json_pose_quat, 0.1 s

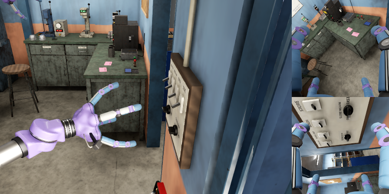R 703 -442 1251, 99 12 -4, -12 77 -63, 195, tips 0 -110 179, 109 0 179, 0 109 179, -110 0 179. L 466 696 1533, 60 62 -50, 77 -62 17, 195, tips 0 110 179, 110 0 179, 0 -110 179, -110 0 179. Camera 451 -1094 1677, 41 79 -45, 89 -45 3
{"right": {"position": [0.703, -0.442, 1.251], "rotation": [0.666, -0.281, 0.664, -0.191], "gripper": 0.195, "thumb": [0.000, -0.110, 0.179], "index": [0.109, 0.000, 0.179], "middle": [0.000, 0.109, 0.179], "ring": [-0.110, 0.000, 0.179]}, "left": {"position": [0.466, 0.696, 1.533], "rotation": [0.150, -0.761, -0.412, -0.479], "gripper": 0.195, "thumb": [0.000, 0.110, 0.179], "index": [0.110, 0.000, 0.179], "middle": [0.000, -0.110, 0.179], "ring": [-0.110, 0.000, 0.179]}}

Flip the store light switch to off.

{"right": {"position": [0.697, -0.443, 1.229], "rotation": [0.662, -0.186, 0.714, -0.132], "ring": [-0.109, 0.000, 0.179]}}
